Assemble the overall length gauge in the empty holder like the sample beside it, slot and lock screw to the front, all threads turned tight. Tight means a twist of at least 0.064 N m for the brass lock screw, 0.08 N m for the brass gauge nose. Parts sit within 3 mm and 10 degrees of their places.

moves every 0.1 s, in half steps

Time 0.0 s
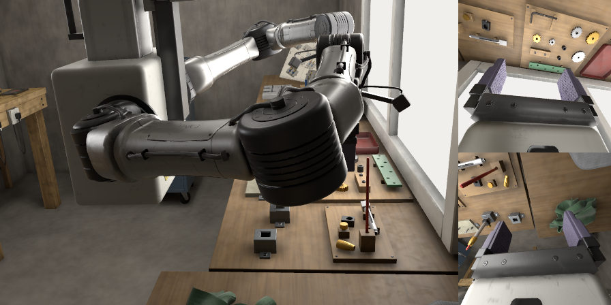C519 R544573442500600500489500401094e514539367 L564569541500600500511500599094e524535612

hold
R500498500 L500498500
R500490500e500490500 L500490500e500490500
R500478500e500478500 L500478500e500478500
R500466500e500466500 L500466500e500466500
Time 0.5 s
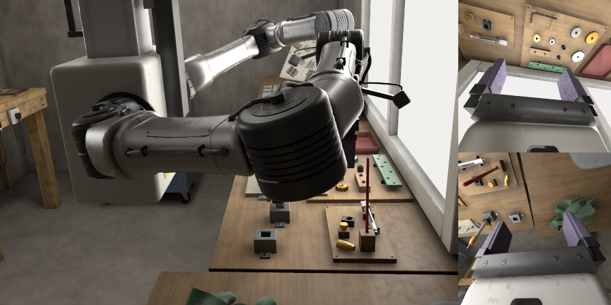C519 R544570442500600500489500401094e514537367 L564567541500600500511500599094e524533612

R500458500e500460500 L500458500e500460500
R500450500e500454500 L500450500e500454500
R500446500e501450502 L502446499e499450498
R500452500e500454500 L500452500e500454500
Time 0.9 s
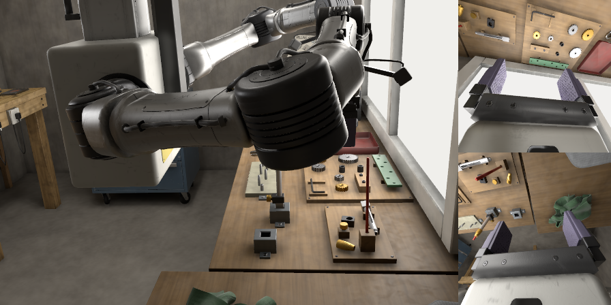C519 R544560442500600500489500401094e514528367 L564557541500600500511500599094e524524612

R500456500e500456500 L500456500e500456500
R500458500e500456500 L500456500e500458500
R500458500e500458500 L500458500e500458500
R500458500e500458500 L500458500e500458500
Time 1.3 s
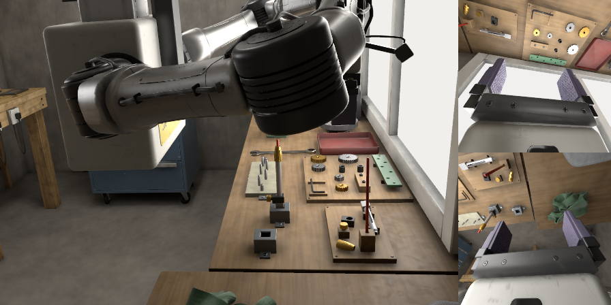C519 R544551442500600500489500401094e514519367 L564547541500600500511500599094e524515612

R500460500e500458500 L500460500e500458500
R500458500e500458500 L500458500e500458500
R500458500e500458500 L500460500e500458500
R500456500e500458500 L500458500e500458500
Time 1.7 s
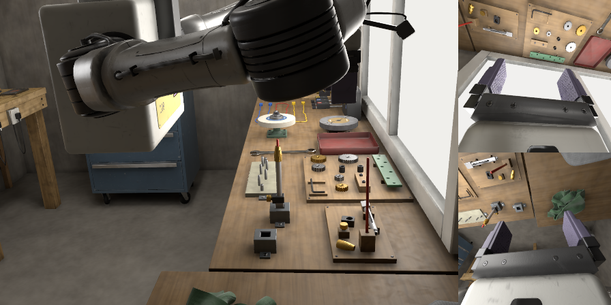C519 R544542442500600500489500401094e514510367 L564539541500600500511500599094e524506612

R500460500e500460500 L500460500e500460500
R500462500e500460500 L500460500e500460500
R500462500e500460500 L500460500e500460500
R500460500e500460500 L500460500e500460500
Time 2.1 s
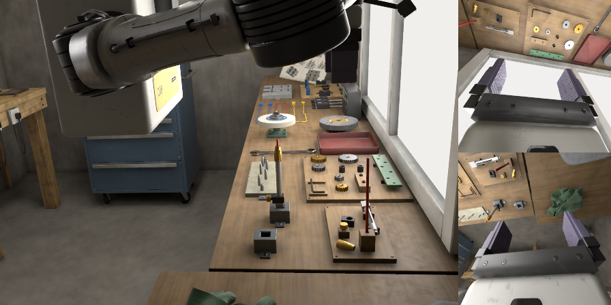C519 R544534442500600500489500401094e514501367 L564530541500600500511500599094e524498612

R500460500e500460500 L500462500e500460500
R500460500e500460500 L500460500e500460500
R500462500e500462500 L500462500e500462500
R500462500e500462500 L500462500e500462500
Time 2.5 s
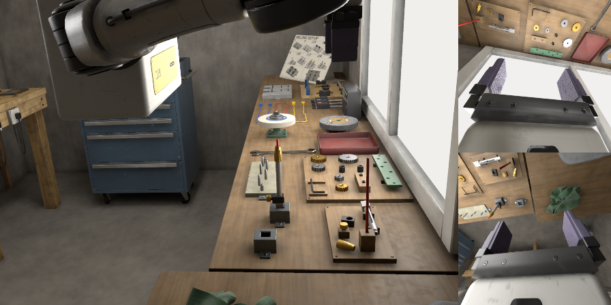C519 R544526442500600500489500401094e514493367 L564522541500600500511500599094e524489612

R500462500e500462500 L500462500e500462500
R500466500e500464500 L500466500e500464500
R500476500e499470498 L500476500e501468502
R500488500 L500488500
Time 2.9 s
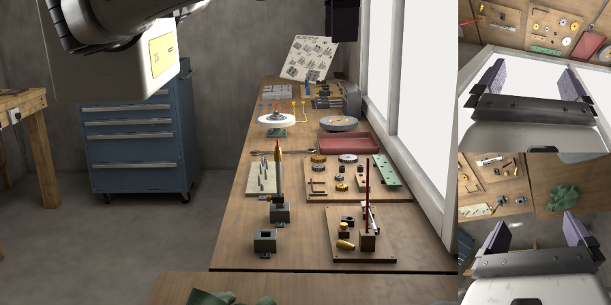C519 R544519442500600500489500401094e514486367 L564515541500600500511500599094e524482612

L500496500
hold
hold
hold
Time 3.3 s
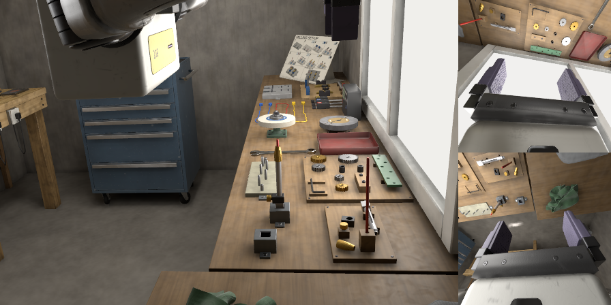C519 R544519442500600500489500401094e514485367 L564515541500600500511500599094e524481612

L501502497500498500460
L505518490503492501460
L511540482507484502460
L518562471511474503500
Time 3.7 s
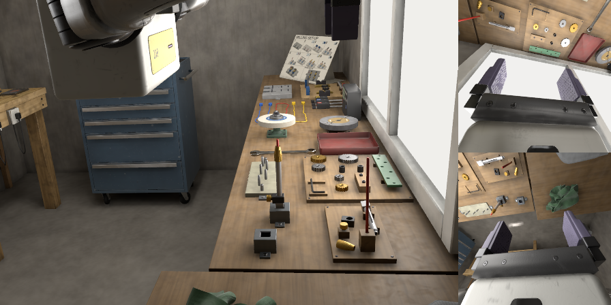C519 R544519442500600500489500401094e514485367 L565519539499600502505498600089e526482610

L522578464513468502460
L526592454516462503460
L527598452516458503460e553526435
L530602447516456503464e553528427
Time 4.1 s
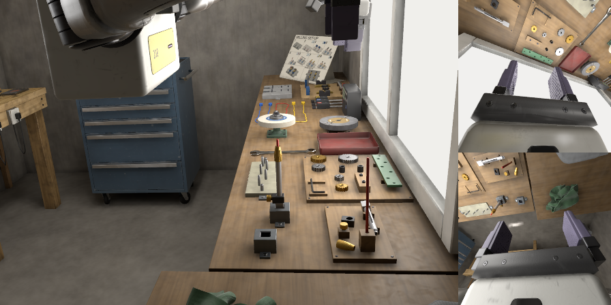C519 R544518442500600500489500401094e514485367 L570537531495599512479487597053e536487598

L530600447516456503500
L527600445516454505500
L527598445514454506500
L526598444514454504500
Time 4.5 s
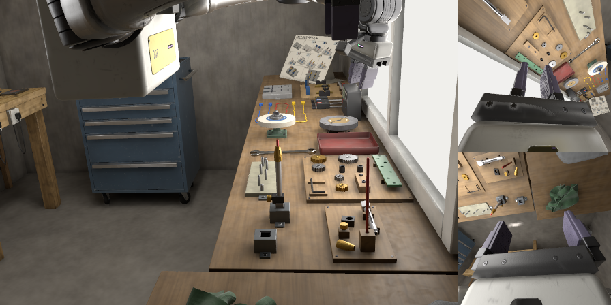C519 R544518442500600500489500401094e514485367 L576558519485597520450475583026e546497581

L524600442513454502500
L519604442513456500500e524558409
L514604443513458500500
L508606445513458496500
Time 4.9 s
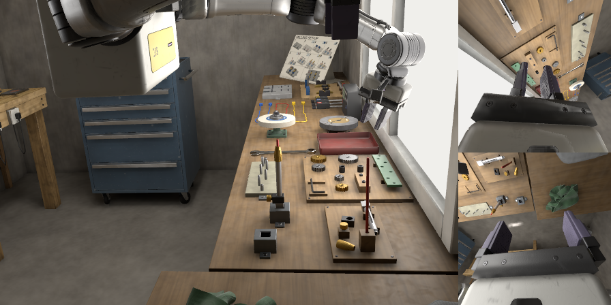C519 R544518442500600500489500401094e514485367 L580580508476594524427467560026e551509563

L504610444513458494500
L500608446512460492500
L498606448512462492500
L496600455510466493500e482564422
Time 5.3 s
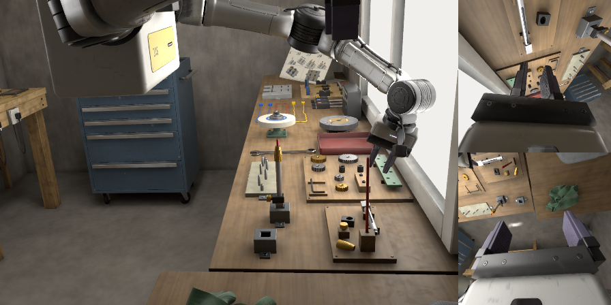C519 R544518442500600500489500401094e514485367 L580602496473593526412466532026e549525545

L496590459508470491500e481556424
R500500500 L498570467508476491500
L496554474506482494500
L498530486503490497500
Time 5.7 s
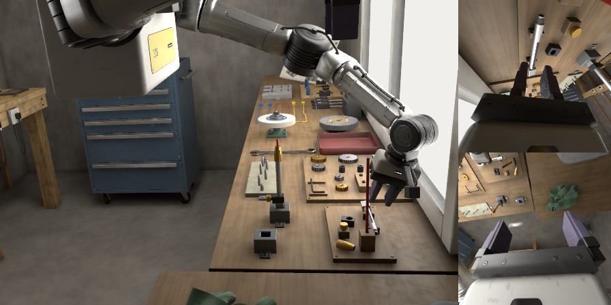C519 R544518442500600500489500401094e514485367 L579618489473593526406469514026e545535531

hold
hold
hold
L495516504
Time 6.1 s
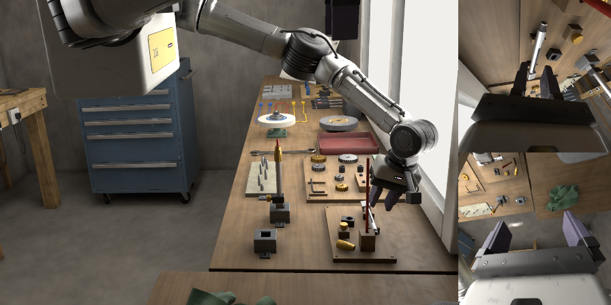C519 R544519442500600500489500401094e514485367 L579619489473593526406469512026e544536530

L488532510
L483542514
L487542512
L490538509
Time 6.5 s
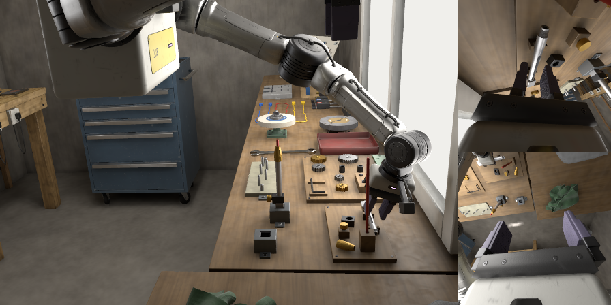C519 R544518442500600500489500401094e514485367 L576627491473593526406469512026e542541530

L490530507
L495516506
hold
hold
